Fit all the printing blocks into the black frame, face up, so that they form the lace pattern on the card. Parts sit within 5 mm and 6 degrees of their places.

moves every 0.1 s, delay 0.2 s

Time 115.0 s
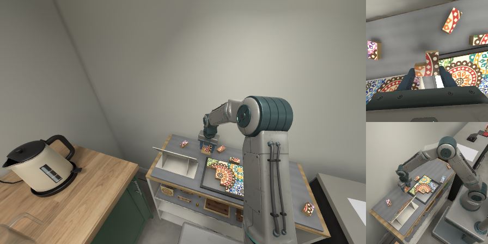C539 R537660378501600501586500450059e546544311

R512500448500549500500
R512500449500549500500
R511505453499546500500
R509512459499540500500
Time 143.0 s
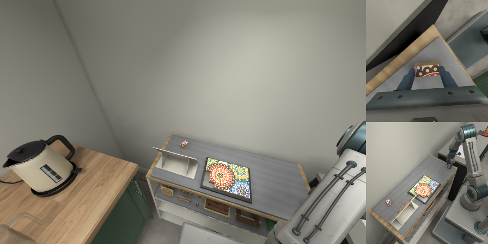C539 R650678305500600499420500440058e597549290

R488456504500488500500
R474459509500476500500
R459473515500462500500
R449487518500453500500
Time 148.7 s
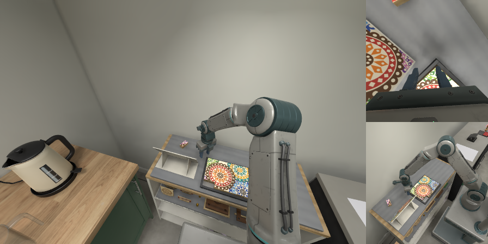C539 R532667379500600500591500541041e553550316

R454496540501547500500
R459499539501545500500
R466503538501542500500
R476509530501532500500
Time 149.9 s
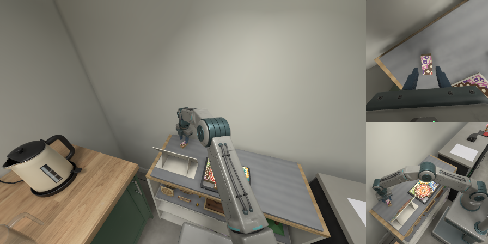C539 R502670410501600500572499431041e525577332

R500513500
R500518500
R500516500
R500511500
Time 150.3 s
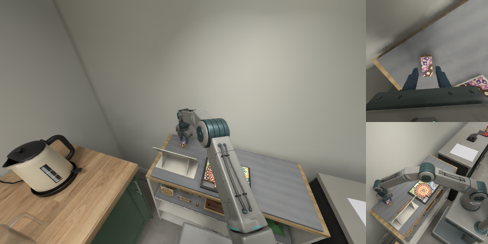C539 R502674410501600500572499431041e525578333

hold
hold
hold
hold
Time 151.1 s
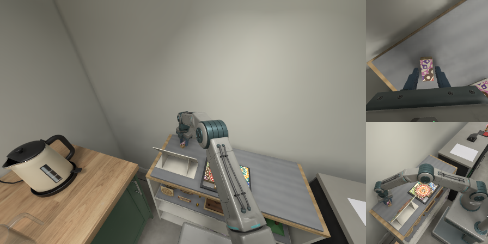C539 R502678410501600500573499431029e524581334

R500493500
R500481500
R502467493500495500500
R506459481500486500500
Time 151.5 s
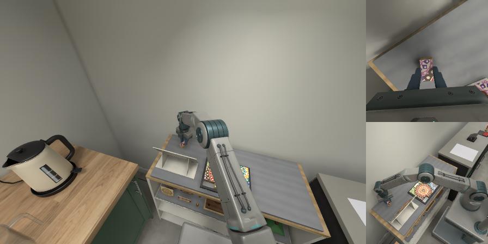C539 R503676410501600500572499431028e524580334

R513465468500474500500
R522483454500462500500
R530497448499455500500
R538498449499453500500e540464475
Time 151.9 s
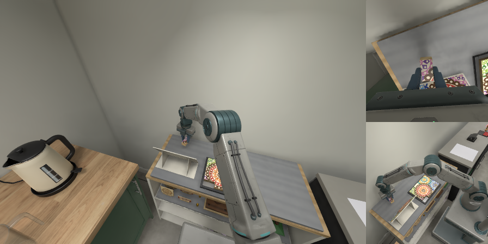C539 R506662401501600501589500454028e528565327

R542495453499453500500
R543494454500453500500
R538494451500454500500
R532496446499456499500
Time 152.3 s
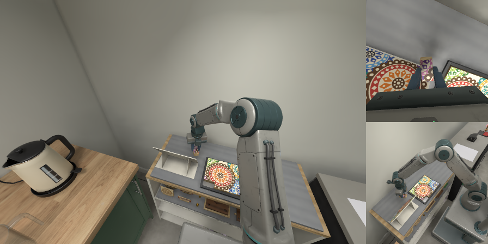C539 R522660380500600501598500520028e544549315

R523498442499458499500
R513501440499460500500
R506507443499465500500
R503515450500471500500
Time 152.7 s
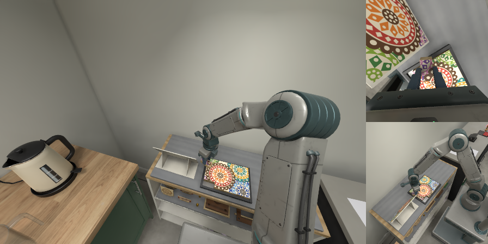C539 R534659356500600501566499575028e556538301

R501520464500479500500
R500520481499489500500
R499515493499496500500
R500508499
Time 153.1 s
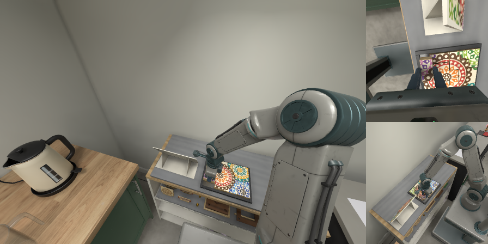C539 R534665338500600500533500594028e558533294

hold
hold
hold
R500503500
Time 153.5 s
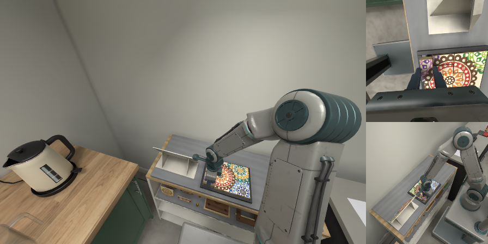C539 R534668337500600500532500595028e557535296

R500506500
R500508500
R500508500
R502507500
R503506501
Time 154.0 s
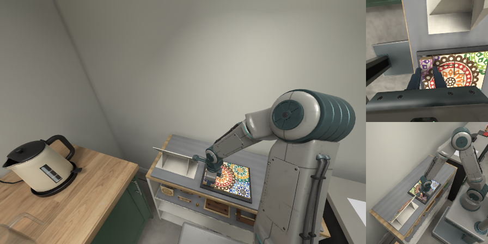C539 R534671337500600500532500595028e557536298

R502506501
R501506501
R499506500
R499505499
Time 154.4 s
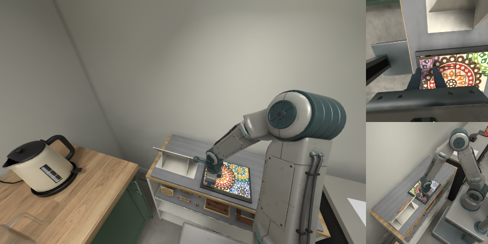C539 R535674337500600500532500595028e557538301

R499503499
hold
hold
R500500500500500500510
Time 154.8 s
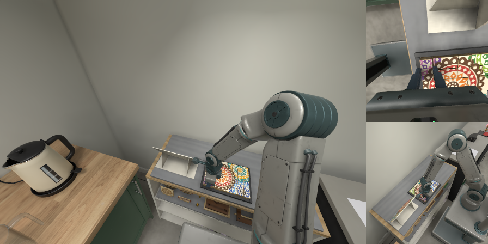C539 R535676337500600500532500595028e556539302

R500500500500500500508
R500498500
R500487500
R501473500500500500540
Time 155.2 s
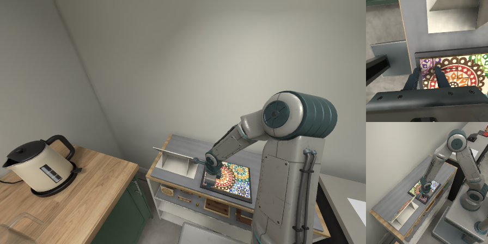C539 R535676337500600500532500595037e556539302

R503455501500500500540
R507444503500500500540
R517442506500500500540
R527449510500500500534
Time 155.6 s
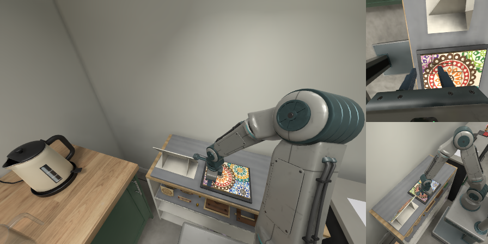C539 R535665337500600500532500595066e558533293

R538469515
R543490518
R536505515
R523509509
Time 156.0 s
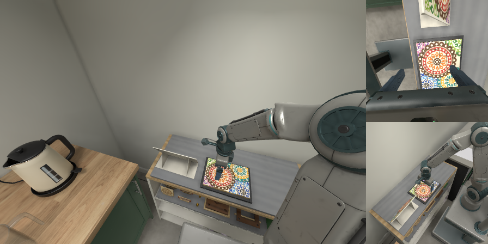C539 R546644341500600500532500595110e560526278

R509506504
hold
hold
hold
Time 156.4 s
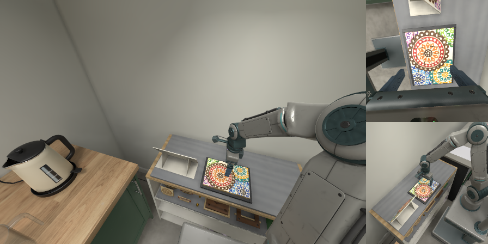C539 R557647345500600500532500595110e565529280

hold
hold
hold
hold
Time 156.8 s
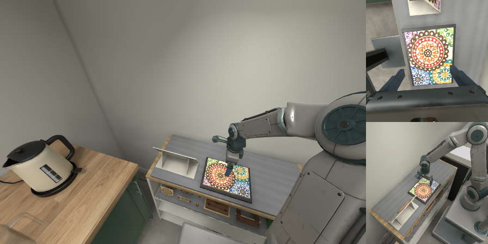C539 R557647345500600500532500595110e565529281

hold
hold
hold
hold
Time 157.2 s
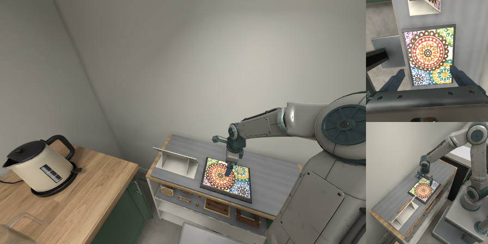C539 R557647345500600500532500595110e565529280

done
